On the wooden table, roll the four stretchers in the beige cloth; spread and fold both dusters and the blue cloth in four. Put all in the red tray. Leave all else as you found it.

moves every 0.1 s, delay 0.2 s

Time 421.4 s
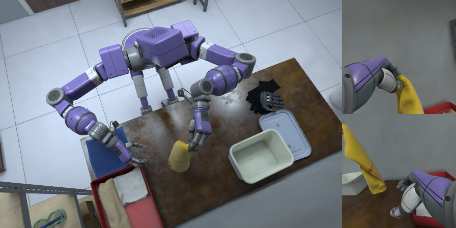C569 R465759301572569510527486405060t515509625i524584625m506584625r490540566e365745364 L518704295464557426464565567000t515455622i524443625m506449623r490457556e581721391

L500505473484499505500e490531483
L499505470488498502500
L498506468493496498500
L498509465496495497500
L498511463497494497500e476509479
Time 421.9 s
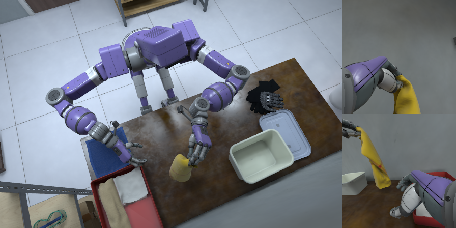C569 R465759301572569510527486405060t515509625i524584625m506584625r490540566e365745364 L517705280463535414459577549000t515455622i524443625m506449623r490457556e575733382

L499514464497494497500e476508480
L498515468496495496500
L498517474496495496500
L499518482497495497500
L499522493499496498500
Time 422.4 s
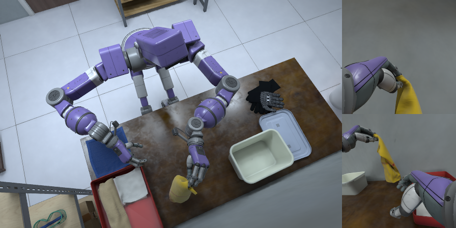C569 R465759301572569510527486405060t515509625i524584625m506584625r490540566e365745364 L516712261475531408460583539000t515455622i524443625m506449623r490457556e563738372

L499525502502497499500e500511501
L498528509503498499500e506510505
L498531513504498499500
L498531515505499500500
L497527514505500500500
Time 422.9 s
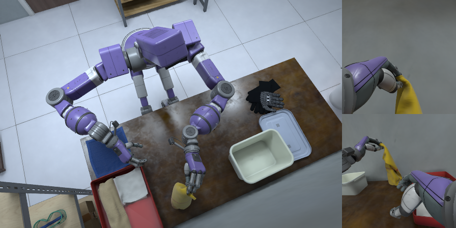C569 R465759301572569510527486405060t515509625i524584625m506584625r490540566e365745364 L516724261480534408460583539000t515455622i524443625m506449623r490457556e563745373

L499516509
hold
L500500500501500500500
hold
hold
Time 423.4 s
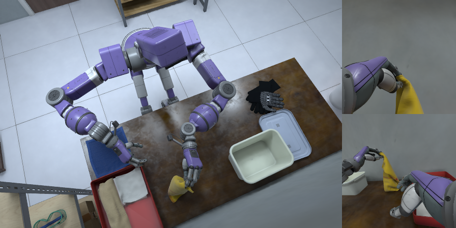C569 R465759301572569510527486405060t515509625i524584625m506584625r490540566e365745364 L515734266481538410460581543000t515455622i524443625m506449623r490457556e565749375

L500500500
L500501501
L499509507502501500500e505501504
L498518515504501501500e509504507
L497524520505501501500e511507509
